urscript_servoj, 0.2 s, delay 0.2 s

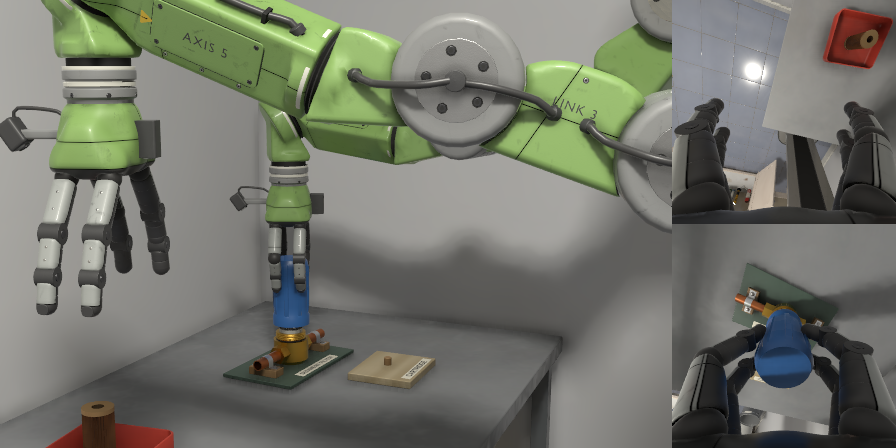R joints 25 36 37 23 140 119 -163, 605 -445 999, -1 0 -100, 13 -99 0, 36, tips 19 -26 146, 18 26 146, -18 27 146, -18 -26 146. L joints -2 28 70 15 120 148 -149, 619 179 1144, 0 0 -100, 0 -100 0, 126, tips 18 74 147, 18 -74 147, -18 -74 147, -18 74 147. Torso joints 817. Base. Camera 297 887 1318, 17 -97 -17, -98 -17 0
servoj([0.4433, 0.6301, 0.6507, 0.4047, 2.4359, 2.0836, -2.8524]) # right
rq_move(182) # right
set_thumb([0.019, -0.026, 0.146]) # right
set_index([0.018, 0.026, 0.146]) # right
set_middle([-0.018, 0.027, 0.146]) # right
set_ring([-0.018, -0.026, 0.146]) # right
servoj([-0.0320, 0.4817, 1.2193, 0.2699, 2.0868, 2.5888, -2.5932]) # left
rq_move(0) # left
set_thumb([0.018, 0.074, 0.147]) # left
set_index([0.018, -0.074, 0.147]) # left
set_middle([-0.018, -0.074, 0.147]) # left
set_ring([-0.018, 0.074, 0.147]) # left
set_torso([0.817])
set_base([0.000, 0.000, 0.0000])

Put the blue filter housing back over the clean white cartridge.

servoj([0.4421, 0.6436, 0.5735, 0.4410, 2.4592, 2.0372, -2.4306]) # right
rq_move(212) # right
set_thumb([0.018, -0.002, 0.137]) # right
set_index([0.019, -0.007, 0.132]) # right
set_middle([-0.017, -0.007, 0.131]) # right
set_ring([-0.017, 0.007, 0.132]) # right
servoj([-0.0330, 0.4861, 1.2143, 0.2690, 2.0870, 2.5879, -2.5917]) # left
set_base([0.000, 0.000, 0.0001])
